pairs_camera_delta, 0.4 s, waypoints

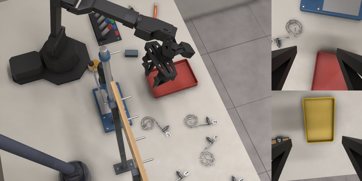R 316 511 1031, -2 45 89, -29 -86 43, 66. L 55 -37 1314, -22 62 75, -41 -76 50, 52. Camera 1280, -3 -48 -88

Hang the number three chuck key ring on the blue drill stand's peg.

R: position x=+0 y=+0 z=+0 rotation rx=+0.0 ry=+0.1 rz=+0.0 | L: position x=+27 y=+130 z=+20 rotation rx=-8.2 ry=-18.8 rz=+6.7
